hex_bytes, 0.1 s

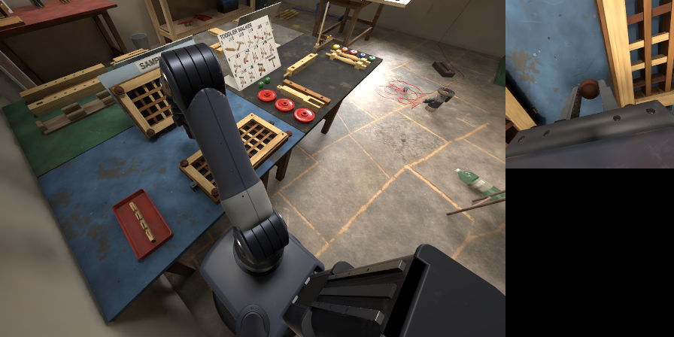R -266 568 572, -1 100 0, 74 0 -67, 33. Base. Head -46 56. Camera 664, 0 83 56, 100 0 0

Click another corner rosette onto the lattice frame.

9218427FD800800800D21800800800800800
